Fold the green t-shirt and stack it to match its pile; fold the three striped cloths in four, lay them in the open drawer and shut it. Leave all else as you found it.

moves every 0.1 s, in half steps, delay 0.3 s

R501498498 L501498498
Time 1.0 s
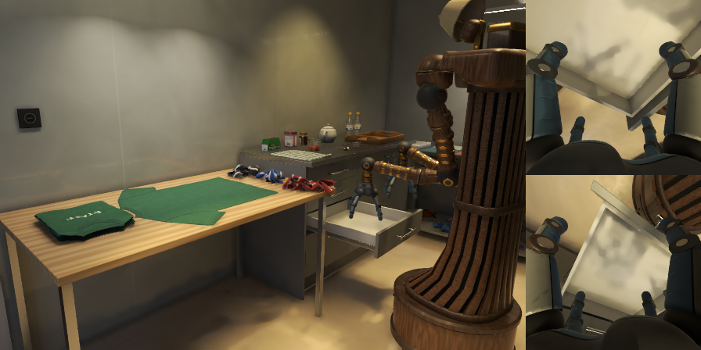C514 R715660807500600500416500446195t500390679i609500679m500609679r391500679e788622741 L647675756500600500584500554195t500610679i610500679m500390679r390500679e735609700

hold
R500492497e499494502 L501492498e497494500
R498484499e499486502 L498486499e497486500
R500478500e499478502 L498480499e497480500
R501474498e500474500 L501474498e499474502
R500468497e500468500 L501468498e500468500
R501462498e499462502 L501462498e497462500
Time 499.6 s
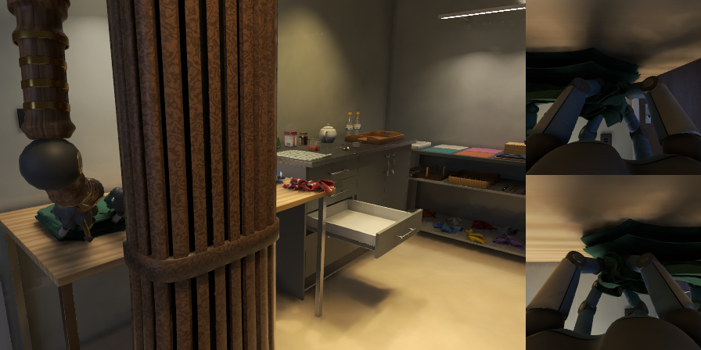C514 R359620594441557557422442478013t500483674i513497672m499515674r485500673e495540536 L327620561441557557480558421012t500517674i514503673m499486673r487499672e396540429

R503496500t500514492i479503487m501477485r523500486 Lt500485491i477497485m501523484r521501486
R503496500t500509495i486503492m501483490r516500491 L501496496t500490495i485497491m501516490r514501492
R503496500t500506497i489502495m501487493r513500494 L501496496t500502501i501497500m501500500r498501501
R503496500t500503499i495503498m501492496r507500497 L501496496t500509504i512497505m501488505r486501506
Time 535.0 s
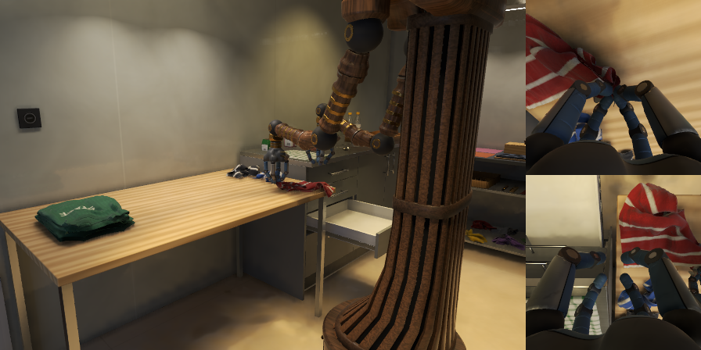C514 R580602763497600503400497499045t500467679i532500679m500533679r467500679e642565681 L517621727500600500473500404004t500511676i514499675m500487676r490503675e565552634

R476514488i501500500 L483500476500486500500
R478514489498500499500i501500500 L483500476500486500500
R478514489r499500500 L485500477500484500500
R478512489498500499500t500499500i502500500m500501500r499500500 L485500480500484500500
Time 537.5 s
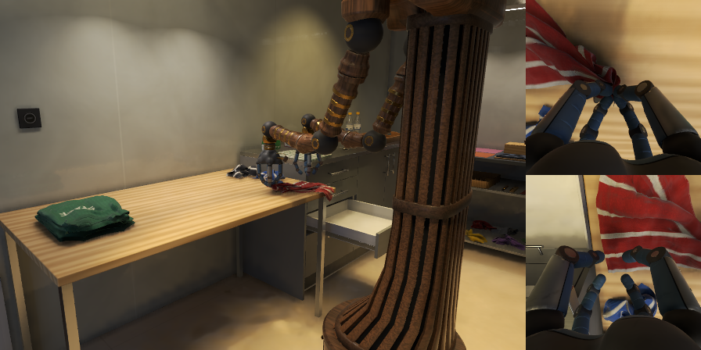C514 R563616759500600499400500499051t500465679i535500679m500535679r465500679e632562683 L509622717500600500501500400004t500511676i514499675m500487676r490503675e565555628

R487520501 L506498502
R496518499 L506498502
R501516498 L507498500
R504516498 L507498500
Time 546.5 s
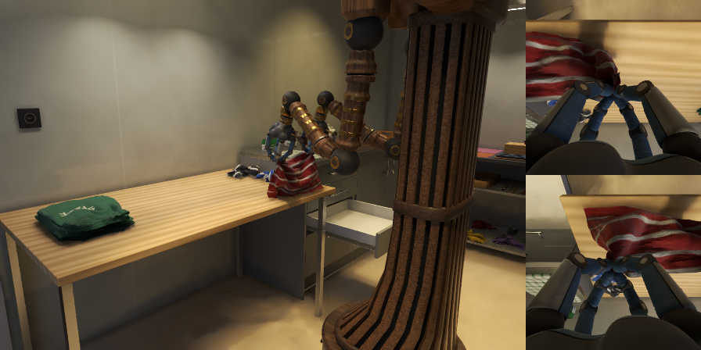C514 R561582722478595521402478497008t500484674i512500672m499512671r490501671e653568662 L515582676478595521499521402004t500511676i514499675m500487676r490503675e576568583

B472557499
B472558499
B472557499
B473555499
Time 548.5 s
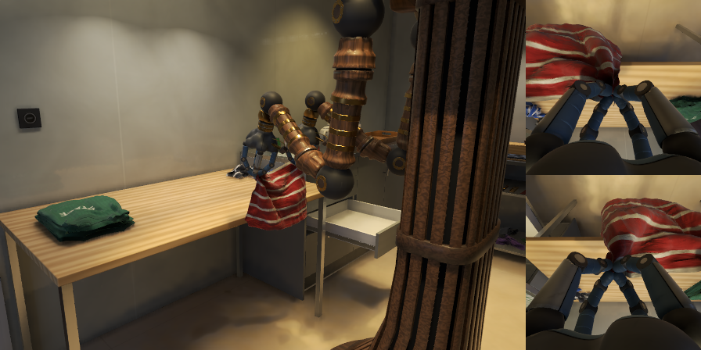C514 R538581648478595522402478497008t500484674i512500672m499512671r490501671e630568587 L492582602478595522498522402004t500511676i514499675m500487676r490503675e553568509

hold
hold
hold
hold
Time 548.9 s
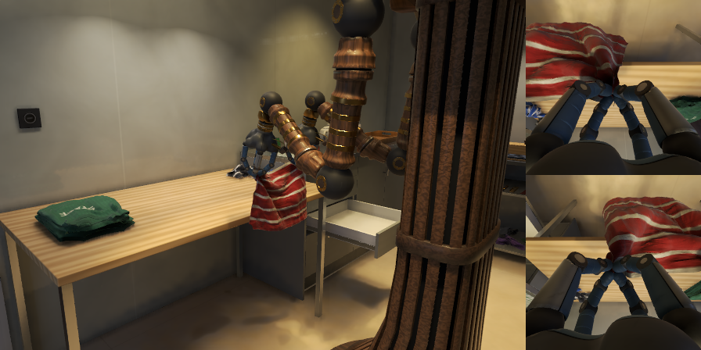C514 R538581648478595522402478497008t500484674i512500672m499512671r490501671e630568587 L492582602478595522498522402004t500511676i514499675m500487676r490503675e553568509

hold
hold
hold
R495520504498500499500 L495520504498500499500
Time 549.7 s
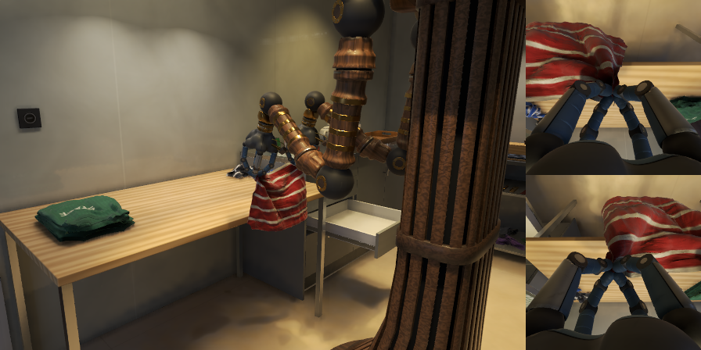C514 R537583648479595521402479497008t500484674i512500672m499512671r490501671e630568588 L492584602479595521498521402004t500511676i514499675m500487676r490503675e553568509

R488546514495500497500 L486544510495498497500
R488546514496500495500 L487544511495500497500
R486548512496500495500 L486546512496500495500
R485548514495500497500 L485546511496500495500
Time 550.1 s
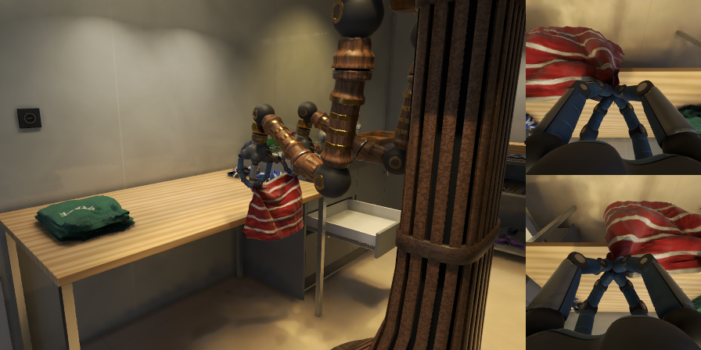C514 R534593651483597517402483497008t500484674i512500672m499512671r490501671e627568588 L489594605483597517499517402004t500511676i514499675m500487676r490503675e551568512

R485546514495500497500 L484544513495500497500
R479536519496500495500 L479536519495500497500
R474528526495500494500 L475530524495500494500
R471524531493500493500 L470526528493500493500
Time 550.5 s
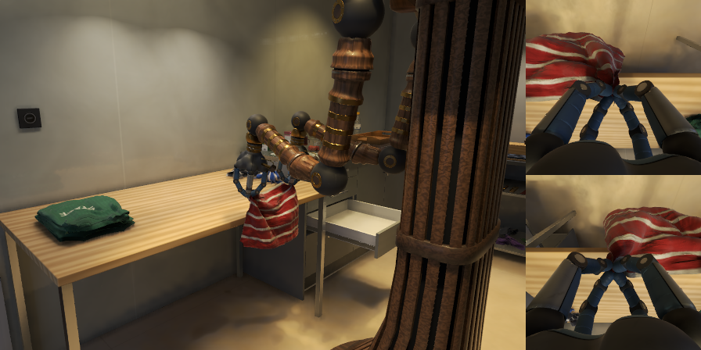C514 R531606655487598513401487498008t500484674i512500672m499512671r490501671e622567590 L485606608487598513500513401004t500511676i514499675m500487676r490503675e549567516

R471524531493500493500 L469524530493500493500
R472524529493500493500 L470524528493500493500
R473524528493500493500 L471524526493500493500
R472524529493500493500 L470524528493500493500
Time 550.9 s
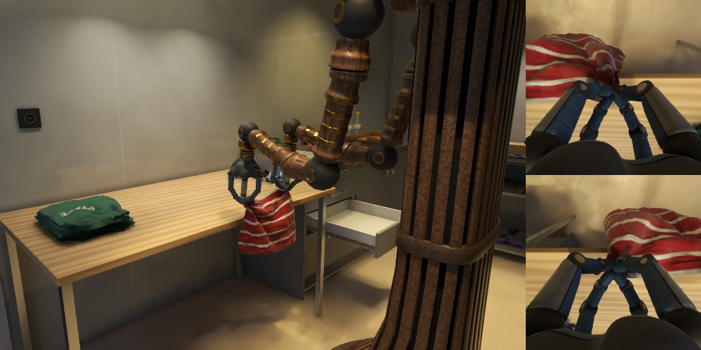C514 R525614660492599508400492499008t500484674i512500672m499512671r490501671e612564593 L479614613492599508501508400004t500511676i514499675m500487676r490503675e545564525

R474522526495500494500 L474522526495500494500
R484512516497500498500 L484512516497498498500
hold
hold
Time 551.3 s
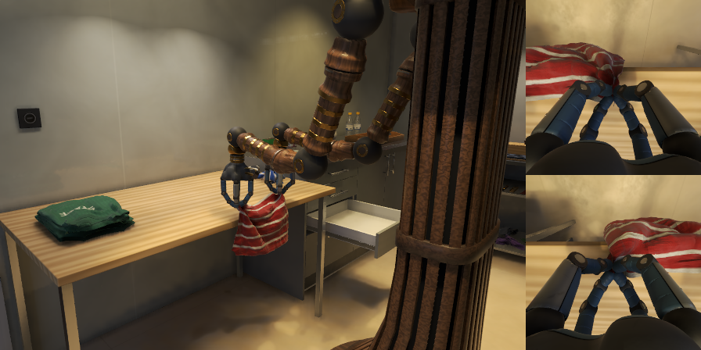C514 R518620667499600501400499499008t500484674i512500672m499512671r490501671e599559599 L472620620498600501501501400004t500511676i514499675m500487676r490503675e537559536

hold
hold
B501500500
B506500500
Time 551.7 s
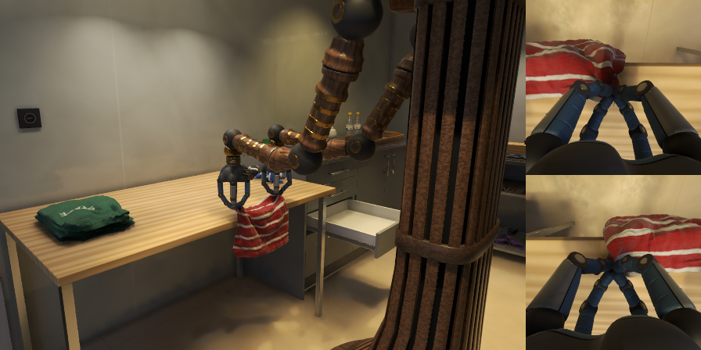C514 R516622669500600500400500499008t500484674i512500672m499512671r490501671e596557601 L470622622500600500502500400004t500511676i514499675m500487676r490503675e535557540

B512500500
B519500500
B525500499
B531500499
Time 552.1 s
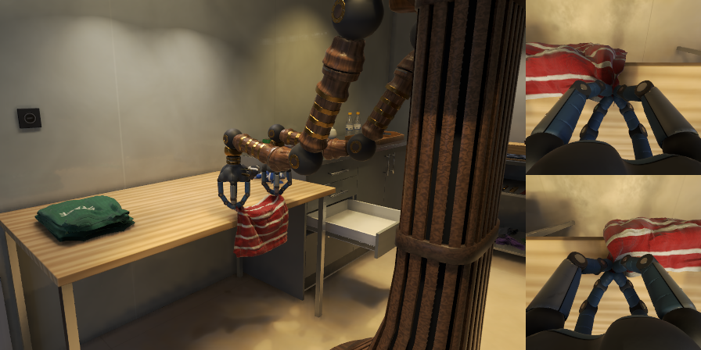C514 R516622669500600500400500499008t500484674i512500672m499512671r490501671e595557602 L470622622499600500502500400004t500511676i514499675m500487676r490503675e534557540

B535500500
B538500500
B541500499
B544499499
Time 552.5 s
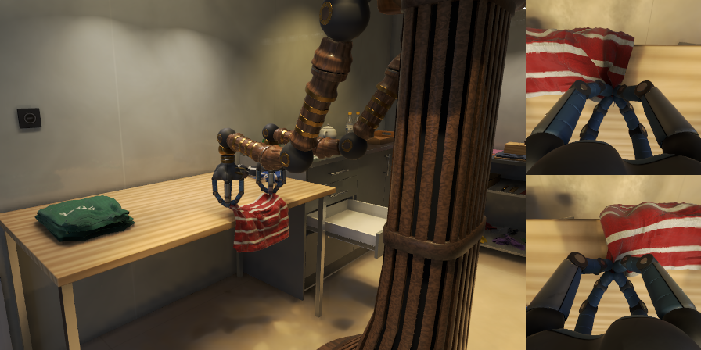C514 R508622677500600500400500499008t500484674i512500672m499512671r490501671e587557609 L462622630499600500502500400004t500511676i514499675m500487676r490503675e527557548

B545499499
B544500499
B543500499
B542500499
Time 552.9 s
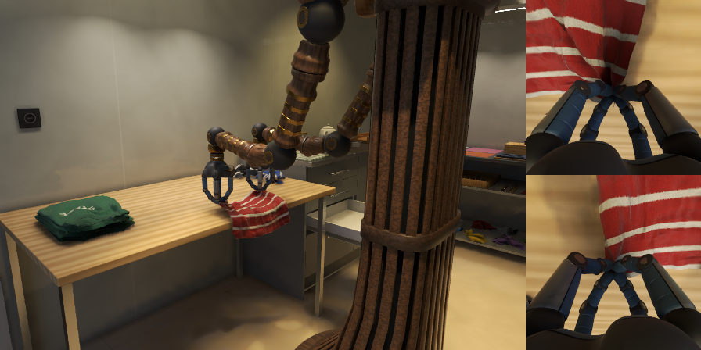C514 R495622690500600500400500499008t500484674i512500672m499512671r490501671e575557622 L449622643499600500501500400004t500511676i514499675m500487676r490503675e514557561

B539500500
B535500500
B530500499
B524500499
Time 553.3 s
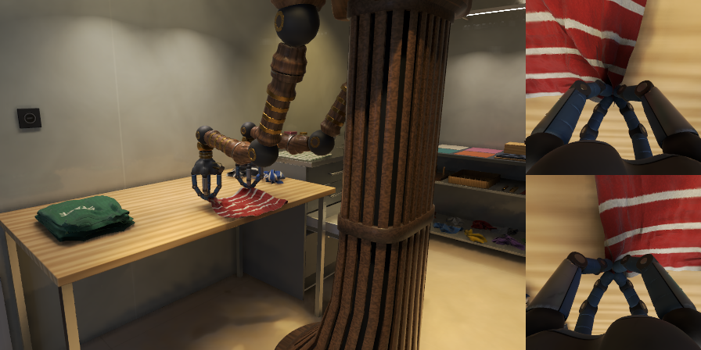C514 R483622703500600500400500499008t500484674i512500672m499512671r490501671e561557636 L437622656500600500501500400004t500511676i514499675m500487676r490503675e500557575

B518500500
B512500500
B506500500
hold
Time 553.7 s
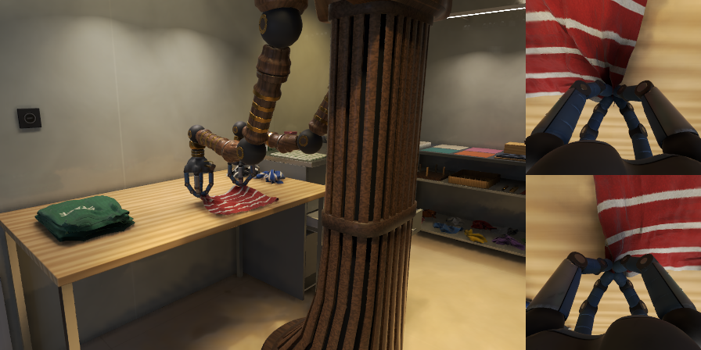C514 R473622713500600500400500500008t500484674i512500672m499512671r490501671e551557645 L426622666500600500501500400004t500511676i514499675m500487676r490503675e490557584

hold
hold
hold
hold
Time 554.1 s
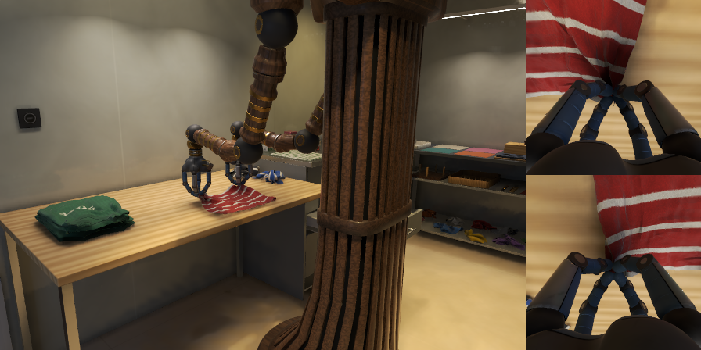C514 R469622716500600500400500500008t500484674i512500672m499512671r490501671e549557647 L423622669500600500501500400004t500511676i514499675m500487676r490503675e488557586

hold
hold
R500498500 L500498500
R489500509 L489500509
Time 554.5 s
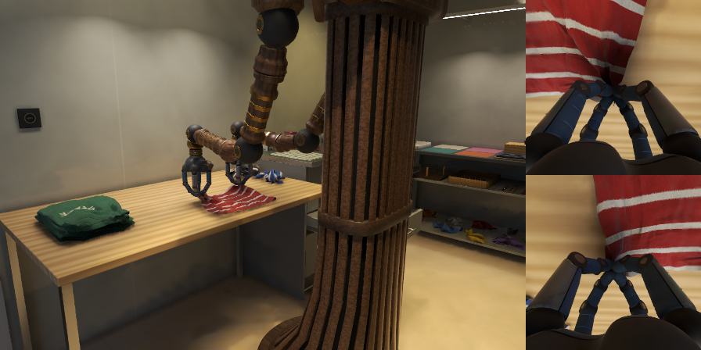C514 R470622716500600500400500500008t500484674i512500672m499512671r490501671e549557648 L423622669500600500501500400004t500511676i514499675m500487676r490503675e488557587

R476504520 L477504518
R470506525 L473506525
R471506526 L471506526
R473504525 L471502526
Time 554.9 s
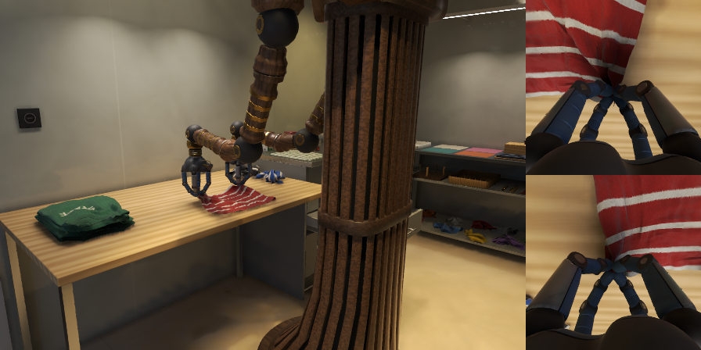C514 R468622717500600500400500500008t500484674i512500672m499512671r490501671e547556648 L422622670499600500501500400004t500511676i514499675m500487676r490503675e487556588

R473502525 L472502522
R471502524502498501500 L472504522
R471504524 L473504525
R473504525 L473502525
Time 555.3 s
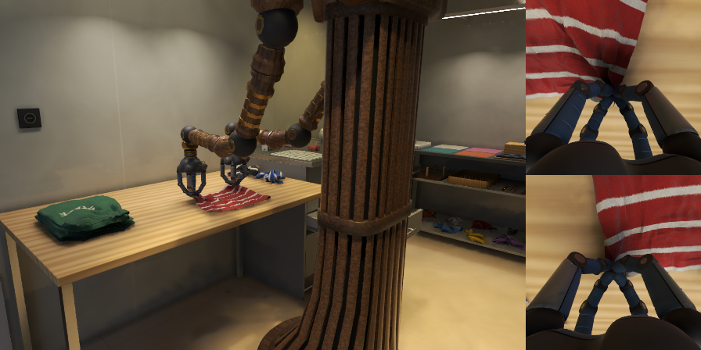C514 R461624723500600499400500500008t500484674i512500672m499512671r490501671e540551654 L415624676500600500501500400004t500511676i514499675m500487676r490503675e481551595

R473504525 L474504523
R480506518 L481508516
R491510509500500500500 L491510509
R497512505 L495510504
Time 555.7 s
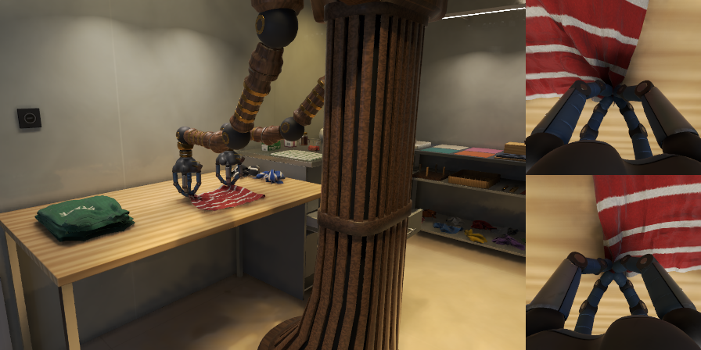C514 R455625729500600500400500499008t500484674i512500672m499512671r490501671e533545660 L408625682500600500501500400004t500511676i514499675m500487676r490503675e475545601

R495508504 L496510502
R499504502 L498506503
hold
R501498498 L501498498
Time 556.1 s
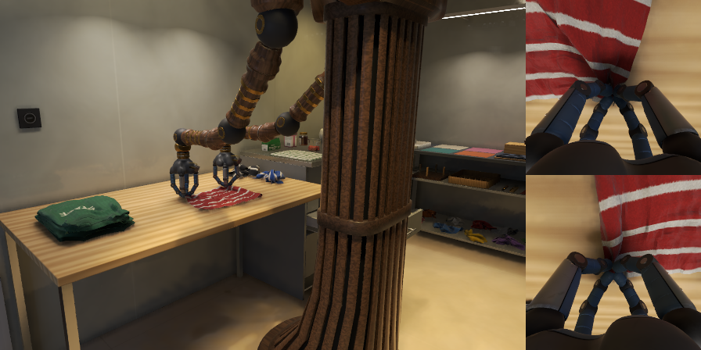C514 R451628732500600499400500499008t500484674i512500672m499512671r490501671e529540664 L405628685500600500501500400004t500511676i514499675m500487676r490503675e471541605

R501498498
hold
hold
R503500500 L502500497t500477484i465501474m500535472r533497474
Ri471500479r526499480 L500502497t500480486i469501478m500532476r529497478
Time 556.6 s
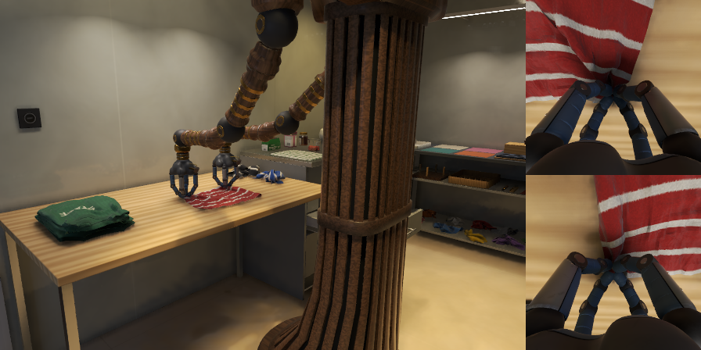C514 R451629733500600500400500499008t500484674i512500672m499512671r490501671e528539665 L404629686500600500501500400004t500511676i514499675m500487676r490503675e471540605

R502500504t500520487i473500480m501475482r525499482 L495500497t500487491i477501485m500524484r521497486
R503498507t500519488i474500481m501476483r524499483 L492500497t500499498i493501496m500507495r504497497
R501498508t500513492i482500488m501483489r516499490 L492500497t500512503i509501503m500490502r487497504
R501498508t500499500i500501500m501501501r498499501 L492500497t500509503i507501503m501492502r489497504
R503498510t500488504i515500506m501515507r483499507 L492498497t500515503i514501504m501486503r483497504
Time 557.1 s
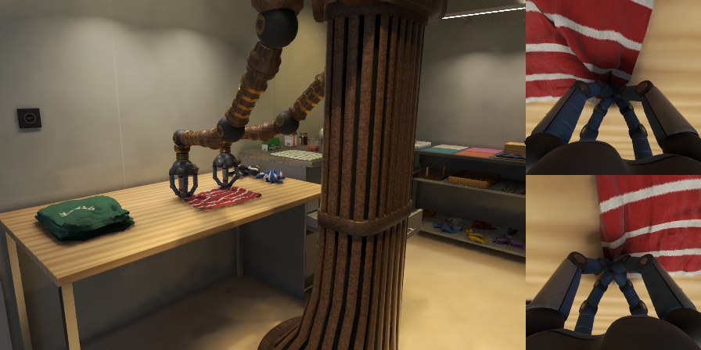C514 R451629733500600500400500499008t500484674i512500672m499512671r490501671e528539666 L404629685500600500501500400005t500511676i514499676m500487676r490503675e470539606

R504498508t500489504i515501506m501516507r482499507 L492496497t500505501i507500502m501494502r493499502
R504496505t500484504i520500506m501520506r479500507 L492498497t500509500i512500501m500492500r492500500
R504496505t500495501i508500502m501508502r492500502 L495498497t500502500i508500501m500498500r498501500
R504494505t500493501i508500501m500508501r492500501 L495494497t500507500i513500501m500493500r493501500
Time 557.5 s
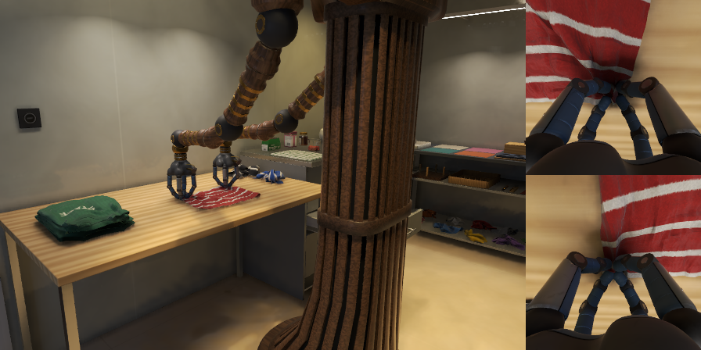C514 R451629736500600500400500499014t500481675i515500674m499515674r487500673e528537667 L402629685500600500501500400024t500522679i521500678m500478678r478500679e468538606

R503486502t500495500i505500500m500506500r494500500 L496486495t500507500i514500500m500492500r492500500
R506458499m500505500 L499458494i510500500
R508436499t500498500r497500500 L502436494i502500500
R507454497 L502452494i497500500
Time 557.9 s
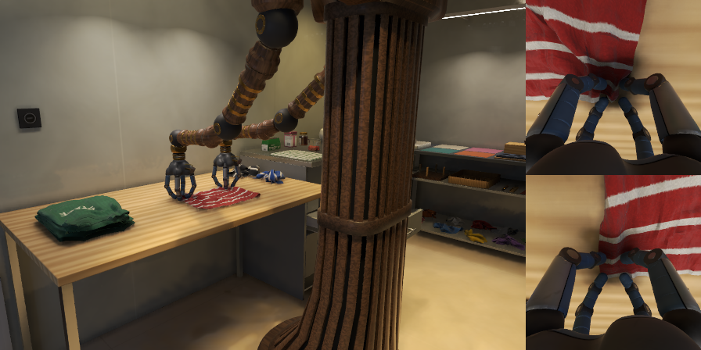C514 R451629737500600500400500499043t500469679i531500679m500531679r469500679e527536669 L400629685500600500501500400037t500529679i531500679m500472679r472500679e467537607

R504484498 L503484495i496500500
R501498498 Li497500500
hold
hold
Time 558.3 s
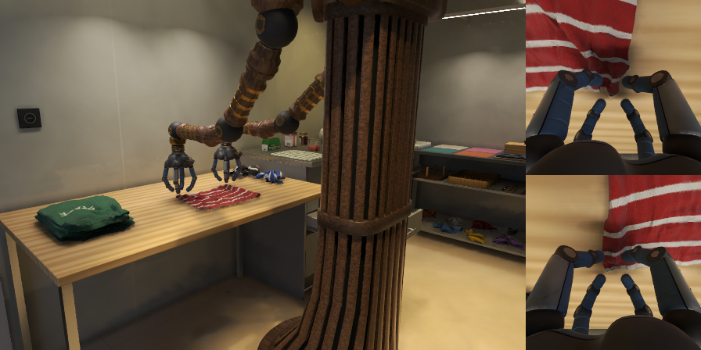C514 R452620738500600500400500499052t500464679i535500679m500536679r464500679e529539666 L399620684499600500501500400050t500535679i540500679m500465678r465500679e469540605

hold
Le497488515
Le505486523
L503498500500500500500e510484527
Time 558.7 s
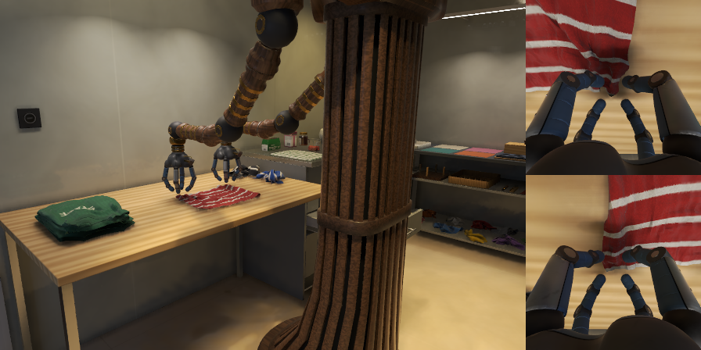C514 R452620738500600500400500499052t500464679i536500679m500536679r464500679e529538667 L399620684500600500501500400051t500535679i536500679m500465679r464500679e469539605

Le510484527
Le509482526
Le509482526
Le508482527
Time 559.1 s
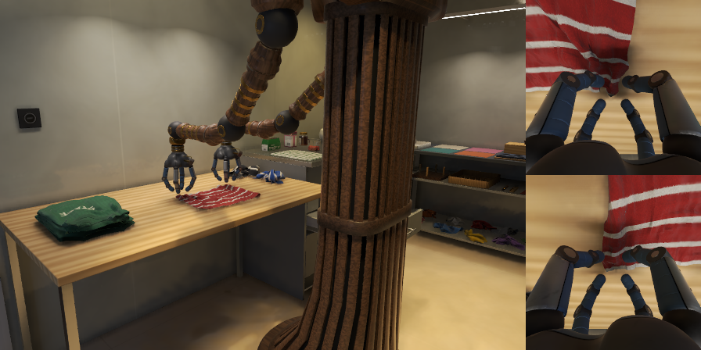C514 R452619737500600500400500499052t500464679i536500679m500536679r464500679e529538666 L400620684500600500501500400051t500535679i536500679m500465679r464500679e471538608

Le508480527
L501496498e508478527
Le506478526
Le506478526
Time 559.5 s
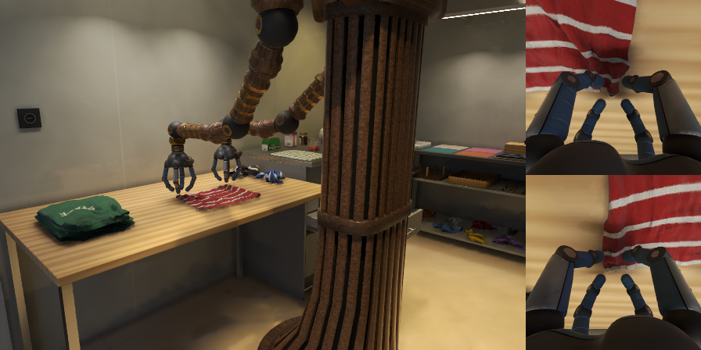C514 R452620738500600500400500499052t500464679i536500679m500536679r464500679e529538666 L400620684500600500501500400051t500535679i536500679m500465679r464500679e475537612

Le505476528
Le503474527
Le501474526
Le500474524
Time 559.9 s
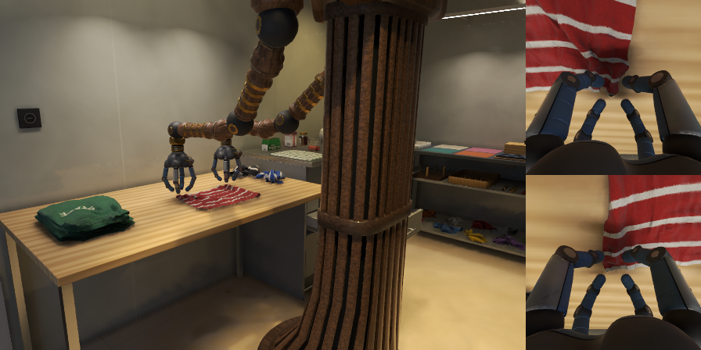C514 R452620738500600500400500499052t500464679i536500679m500536679r464500679e529538666 L399620684500600500501500400051t500536679i536500679m500465679r464500679e479534617

Le500474524
Le498470528
Le497470525
Le494470523
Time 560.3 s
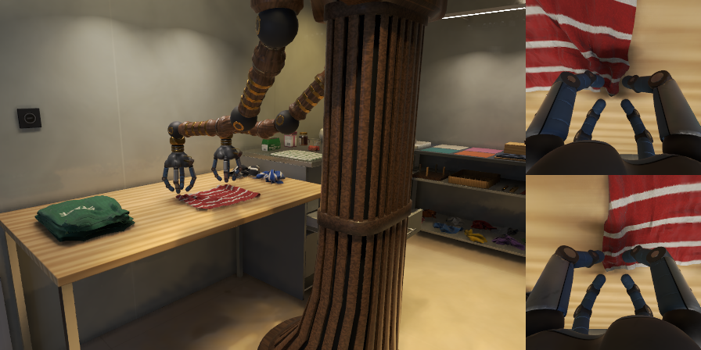C514 R452620738500600500400500499052t500464679i536500679m500536679r464500679e529538666 L400620684500600500501500400051t500536679i536500679m500465679r464500679e483530622

Le492470521
Le489470522
Le489468522
Le488466521
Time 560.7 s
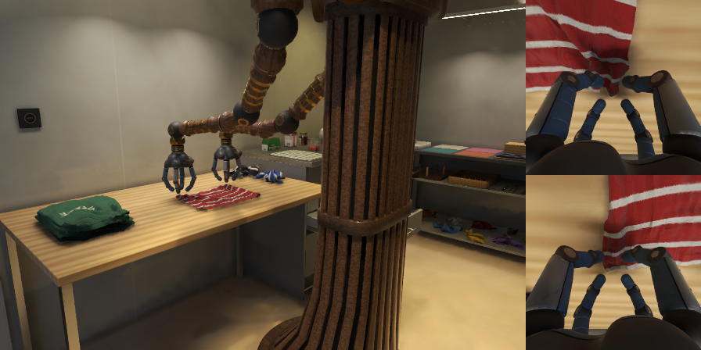C514 R452620738500600500400500499052t500464679i536500679m500536679r464500679e529538666 L400620684500600500501500400051t500536679i536500679m500465679r464500679e485525627

Le487466518
Le485472514
R501498498e500494514
Re508496523
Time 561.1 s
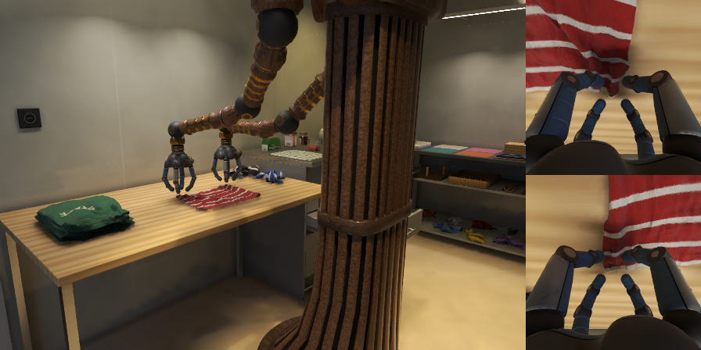C514 R452620738500600500400500499052t500464679i536500679m500536679r464500679e529538666 L400620684500600500501500400051t500536679i536500679m500465679r464500679e486518632

Re512496528
Re514494529
Re512494528
Re512492528
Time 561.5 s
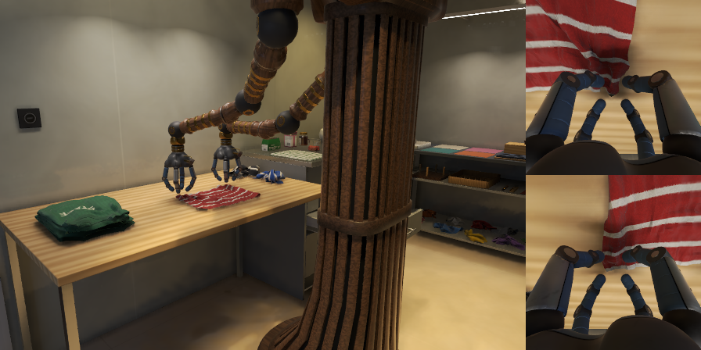C514 R452620738500600500400500499052t500464679i536500679m500536679r464500679e530539668 L400620684500600500501500400051t500536679i536500679m500465679r464500679e486515634

Re511490530
Re509490529
Re509490529
Re509488529
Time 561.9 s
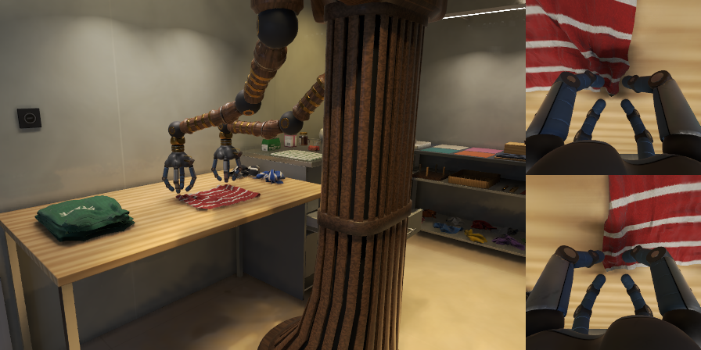C514 R452620738500600500400500499052t500464679i536500679m500536679r464500679e534540673 L400619684500600500501500400051t500536679i536500679m500465679r464500679e486515634

Re506486529
Re506486529
Re506484529
Re506484529
